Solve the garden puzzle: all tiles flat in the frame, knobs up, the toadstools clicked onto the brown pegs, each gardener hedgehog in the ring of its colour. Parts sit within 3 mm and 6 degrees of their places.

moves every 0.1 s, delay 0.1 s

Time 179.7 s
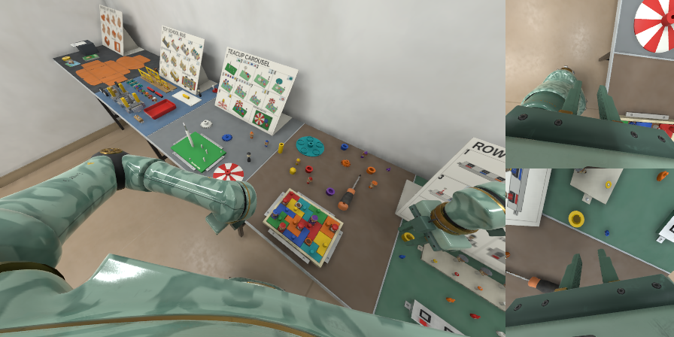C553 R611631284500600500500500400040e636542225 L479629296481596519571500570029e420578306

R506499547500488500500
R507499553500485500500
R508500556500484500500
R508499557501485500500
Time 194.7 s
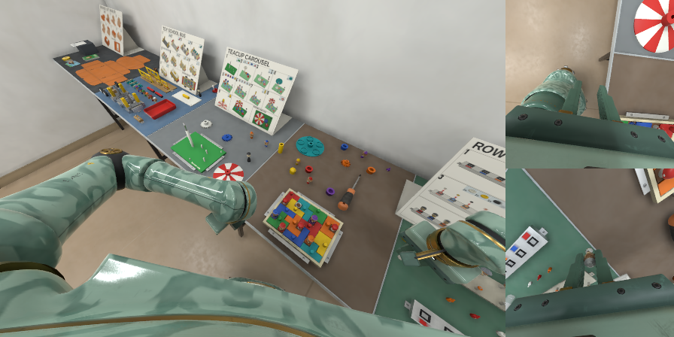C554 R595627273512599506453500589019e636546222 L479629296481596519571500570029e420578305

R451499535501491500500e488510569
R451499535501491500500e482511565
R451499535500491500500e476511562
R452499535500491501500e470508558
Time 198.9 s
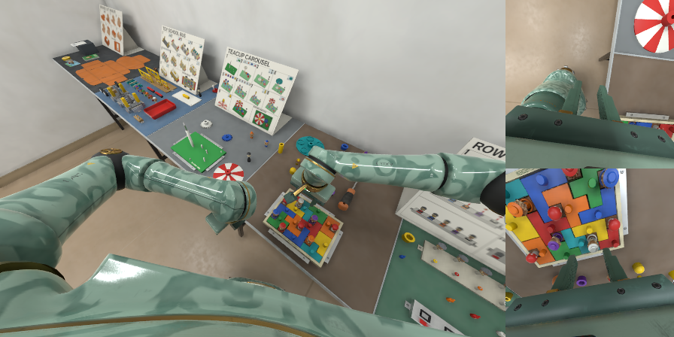C554 R546629312508599510425500567045e607554278 L479629296481596519571500570029e420578305

R550485489496500503500
R552488488496500503500
R551489489497500503500
R548489490497500503500
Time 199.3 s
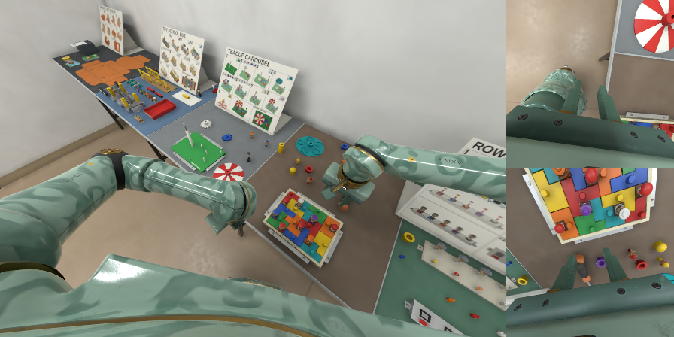C554 R565623309505600505425500567045e620550266 L479629296481596519571500570029e420578305

R543491491497500502500e520488468
R537492493497500502500e514489475
R529494494
R522495495499500501500
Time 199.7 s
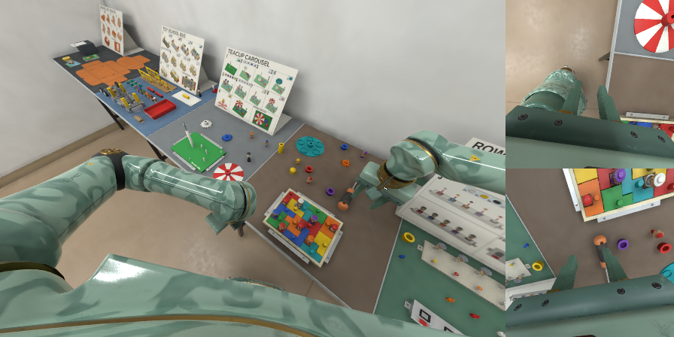C554 R586619305500600501425500566045e630544249 L479629296481596519571500570029e420578305

R514497497499500500500
R506498499
hold
hold
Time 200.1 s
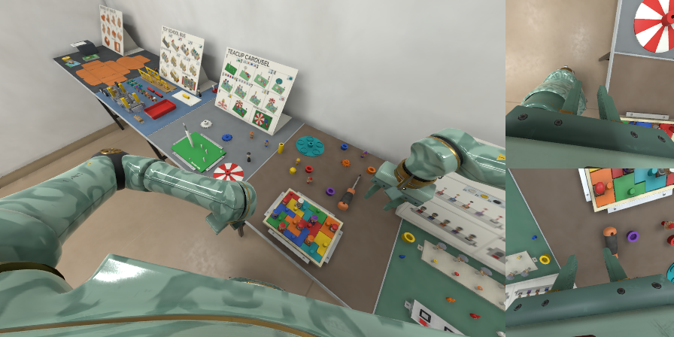C553 R591618304500600500425500566045e631544247 L479629296481596519571500570029e420578306

hold
R489503501500500500489
R477506504
R465509507500499500500
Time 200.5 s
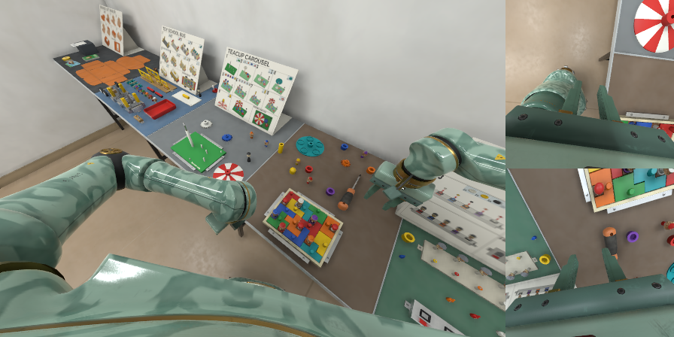C553 R589618304500600500425500566034e631544248 L479629296481596519571500570029e420578306

R456511509
R450513510500499500500
R448514510500499500500
R447513510500499500500e469512537
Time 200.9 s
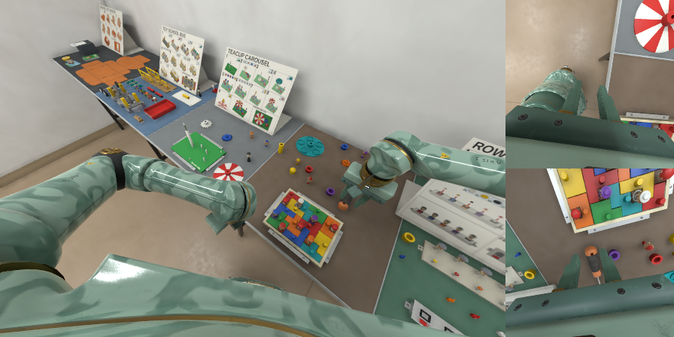C554 R568624308500600500424501565034e620550266 L479629296481596519571500570029e420578305

R450512510e468511533
R457511508501499500500e470511526
R464509506
R472507505500499501500
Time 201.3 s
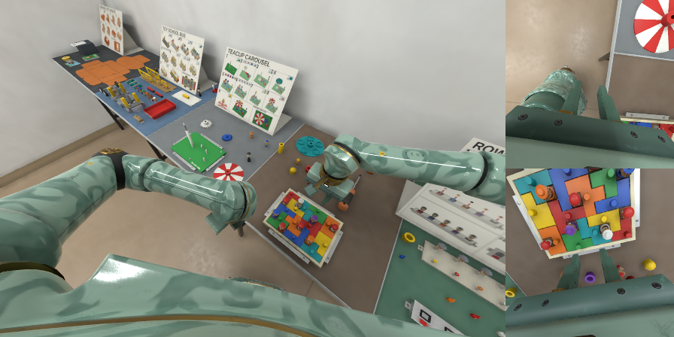C554 R549629312501600499424501565034e609554276 L479629296481596519571500570029e420578305

R480505504500499501500
R490502502
hold
hold
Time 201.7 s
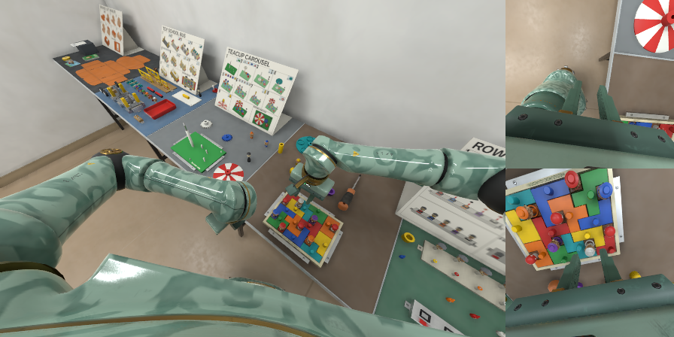C554 R540632313500600499423500564034e602557281 L479629296481596519571500570029e420578305

R500511500501500500497
R500522501501500500497
R500522500
R501515500
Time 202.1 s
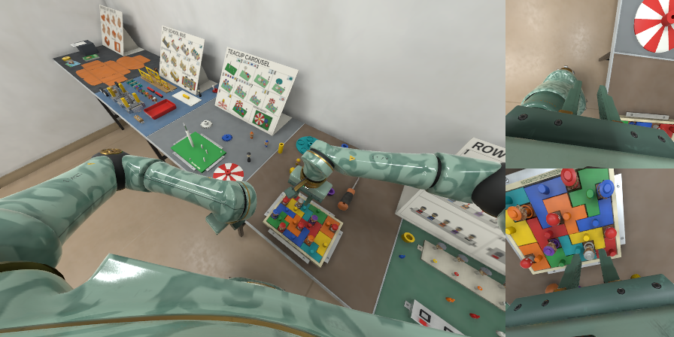C554 R540636314500600500423500564031e601560281 L479629296481596519571500570029e420579305

R500508500
R500502500
hold
R500500499500500500497
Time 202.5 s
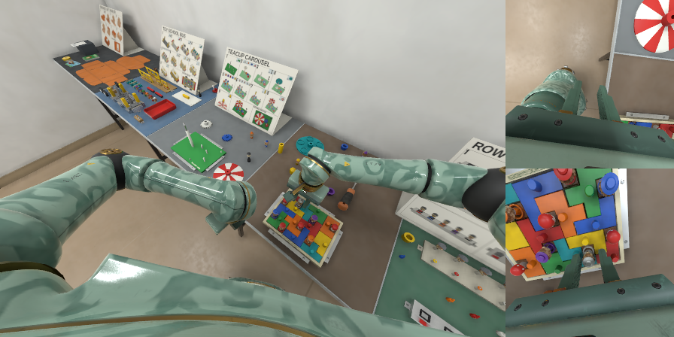C554 R540641314500600500423500564031e600562280 L479629296481596519571500570029e420578305

hold
R500500500500500500472
hold
hold
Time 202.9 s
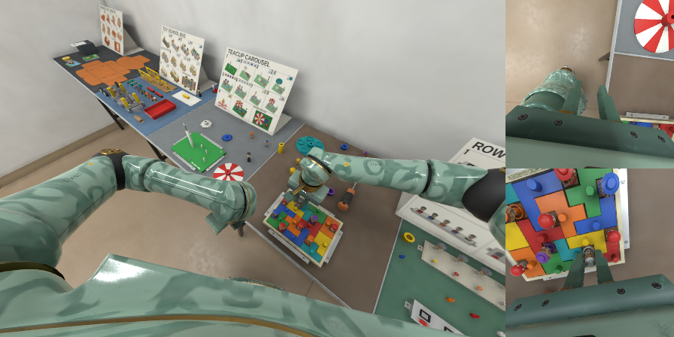C554 R540641314500600500423500564019e600562280 L479629296481596519571500570029e420579305

hold
R500499499
R500498499
R500497499
R499498499
hold
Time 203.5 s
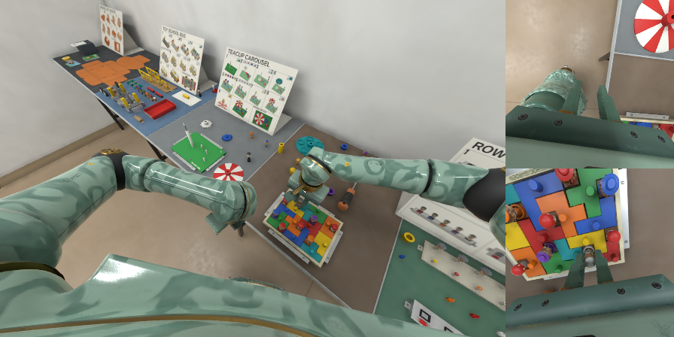C554 R540640314500600500423500564019e600562280 L479629296481596519571500570029e420579305

R499501499
R499502499
hold
hold
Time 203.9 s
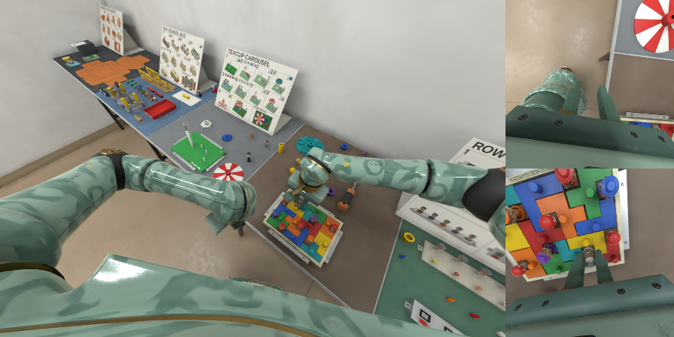C554 R540641313500600500423500564019e600562280 L479629296481596519571500570029e420579305

hold
R500500500500500500510
R500500500500500500509
hold
hold
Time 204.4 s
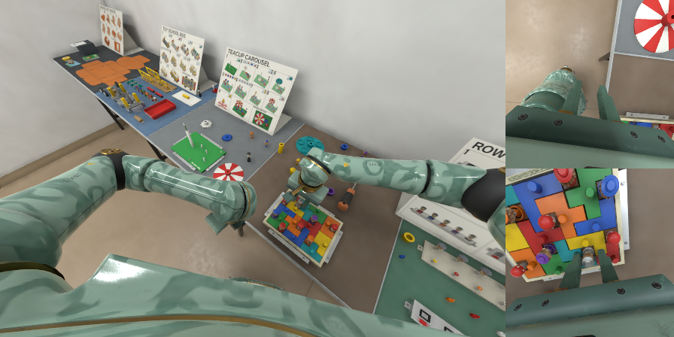C554 R540641314500600500423500564029e600562280 L479629296481596519571500570029e420579305

R500494499
R501484499
R508475498500500500517
R519469496
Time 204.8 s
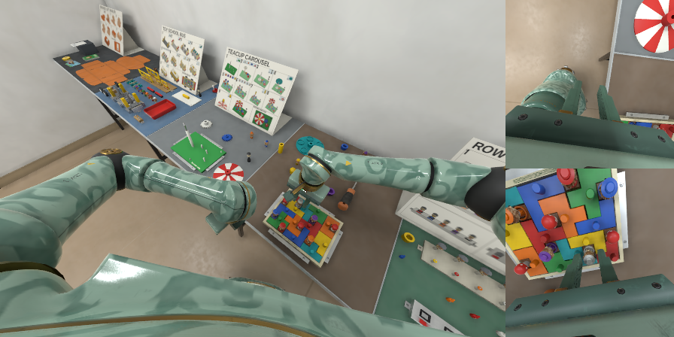C554 R540636313500600500423499563029e602559280 L479629296481596519571500570029e420578305

R532471493
R544479491
R550485489
R552488489
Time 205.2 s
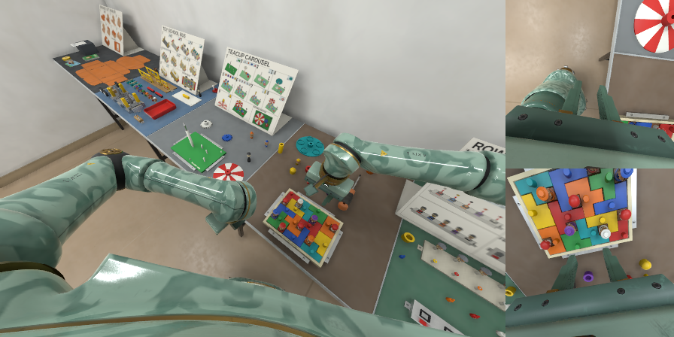C554 R556625310500600501423499564045e616551270 L479629296481596519571500570029e420579305

R552489489
R549490490
R544491491
R538492493
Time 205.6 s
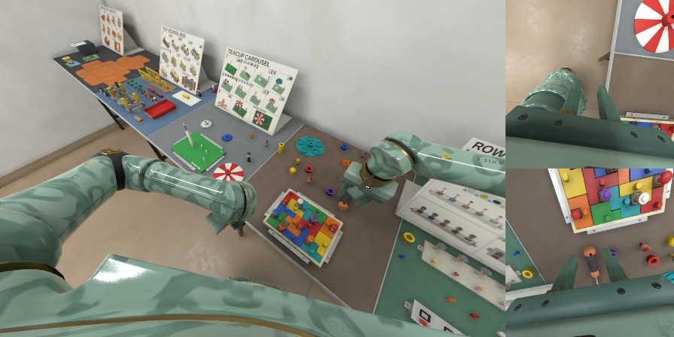C554 R578621306500600501423499563045e628546254 L479629296481596519571500570029e420579305

R530494494
R522495495
R514496497
R506498499
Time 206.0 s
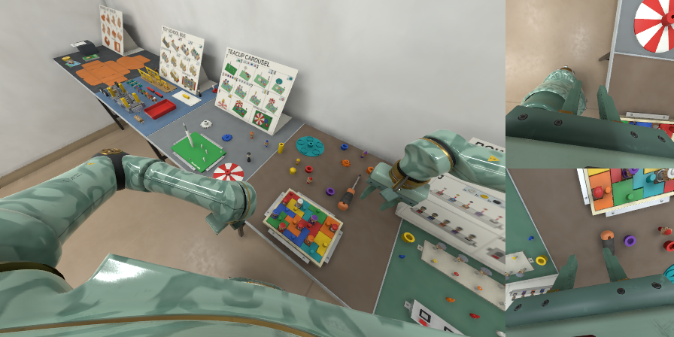C554 R589619304500600500423500563045e631545248 L479629296481596519571500570029e420579305

hold
hold
hold
hold
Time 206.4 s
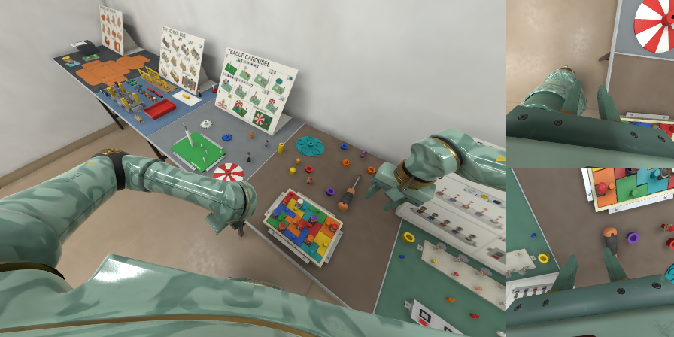C554 R591618304500600500423500563045e631544247 L479629296481596519571500570029e420578305

hold
hold
hold
hold
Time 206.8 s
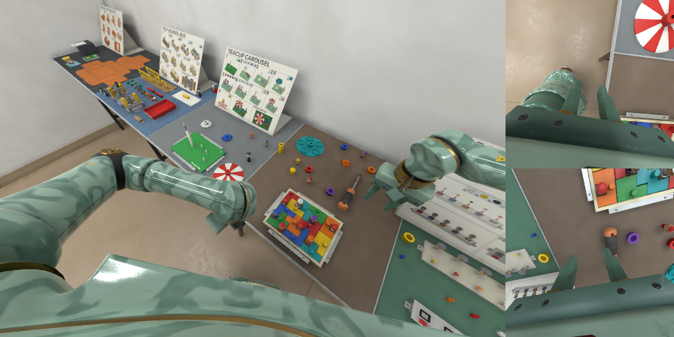C554 R591618304500600500423500563045e631544247 L479629296481596519571500570029e420578305

hold
hold
hold
hold
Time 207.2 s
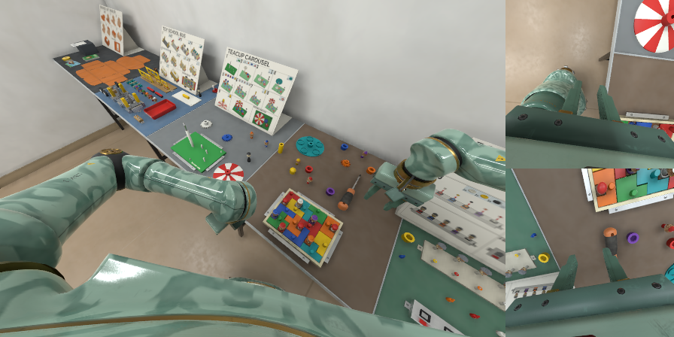C554 R591618304500600500423500563045e631544247 L479629296481596519571500570029e420579305

done
